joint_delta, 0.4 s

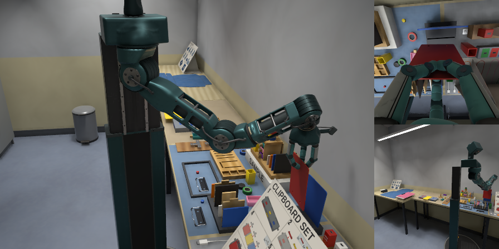R joints -52 52 74 46 -110 118, 348 477 1042, 0 6 -100, 72 -69 -5, 0, tips 0 -5 152, 6 3 152, -9 5 152. Torso joints 691. Base. Camera 1050 -173 1569, -87 30 -40, 33 95 1

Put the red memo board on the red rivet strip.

R499499506499498503544t500531476i466480464m537479465 B482500506
